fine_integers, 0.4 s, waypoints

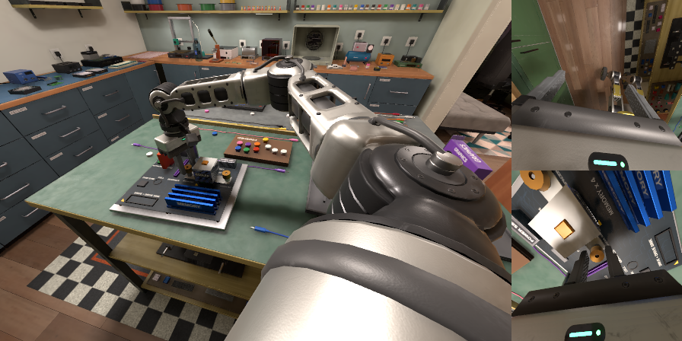R 521 -319 73, 0 0 -100, -3 100 0, 31. L 380 384 317, 0 0 -100, 0 -100 0, 110. Base. Head -55 40. Camera 89 -70 437, 44 -63 -64, -82 -57 0
52111,-31897,7280,549,-31402,12,3065,38047,38416,31724,31408,22,6,11000,0,0,0,-9585,6968

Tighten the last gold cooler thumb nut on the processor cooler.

52124,-31842,7280,4,-31399,6,1765,38042,38412,31726,31408,23,5,11000,0,-3,-2,-9581,6968
